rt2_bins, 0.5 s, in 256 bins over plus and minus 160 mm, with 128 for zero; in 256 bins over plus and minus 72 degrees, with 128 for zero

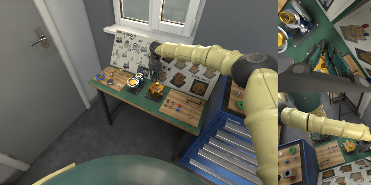R 802 276 840, 0 0 -100, 52 -85 0, 15. Camera 121 37 1473, 59 31 -74, 46 -89 0

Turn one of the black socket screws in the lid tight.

0 119 135 127 128 128 201 255
